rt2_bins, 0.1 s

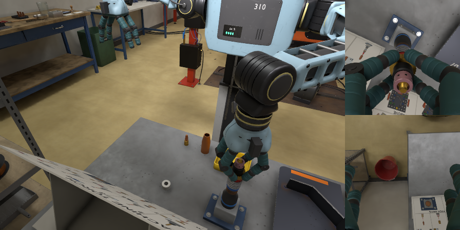R 365 -372 347, 0 0 -100, 0 100 0, 112, tips 19 -66 131, 19 66 131, -19 66 131, -19 -66 131. L 592 123 193, 0 0 -100, -49 87 0, 5, tips 20 9 129, 19 -11 130, -19 -12 131, -19 13 130. Base. Camera 914 136 554, -71 -39 -59, -48 88 0

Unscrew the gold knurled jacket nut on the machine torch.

0 128 128 128 128 128 128 0 128 128 128 128 128 128 128 128 128 128 128 128 128 128 128 128 128 116 217 128 132 129 128 123 130 128 122 130 128 134 130 128 128 128
